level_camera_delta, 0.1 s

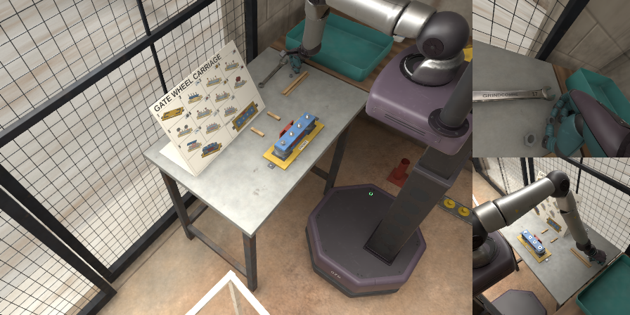R 195 1088 1259, 0 100 0, -21 0 98, 6, tips 17 31 107, 18 60 108, 6 43 74, -10 40 66, -21 39 59. Base. Camera 1883, -5 81 59, 100 6 0

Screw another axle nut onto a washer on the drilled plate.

R501502499500500500498t501502498i501498498m500500498r500500498l500500499 B500500500
